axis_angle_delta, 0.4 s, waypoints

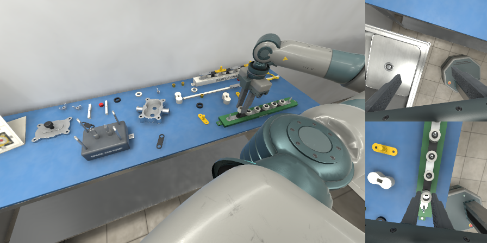R 262 -575 72, -1 0 -100, -90 43 0, 26. L 451 474 307, 0 0 -100, 0 -100 0, 128. Base. Head -44 49. Camera 108 -55 532, 46 -45 -76, -70 -72 0

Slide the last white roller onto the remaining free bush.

right position: -0.1 0.0 -1.1; gripper: 0.1
left position: 0.0 0.0 0.0; rotation: -1.00 -0.02 -0.05 0.1
base: 0.0 0.0 0.0
head: 0.1 0.0
